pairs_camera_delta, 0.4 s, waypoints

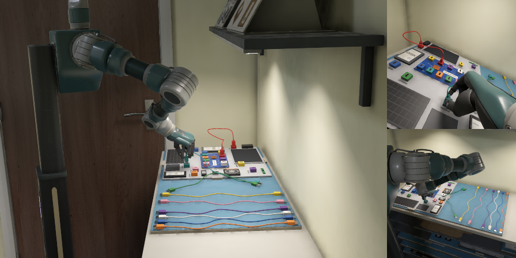R -29 105 1870, 8 86 51, 100 -9 0, 4, tips 15 34 124, 16 60 125, 7 45 63, -10 43 56, -22 41 51. Camera 593, -3 -97 -23

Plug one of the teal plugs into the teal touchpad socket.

position x=+0 y=+4 z=-7 rotation rx=-11.8 ry=-1.3 rz=-0.9 grip=-4 thumb thumb_x=+1 thumb_y=+14 thumb_z=-4 index index_x=+2 index_y=-14 index_z=-5 middle middle_x=+0 middle_y=+0 middle_z=-1 ring ring_x=+0 ring_y=+0 ring_z=+0 little little_x=+1 little_y=+0 little_z=+0
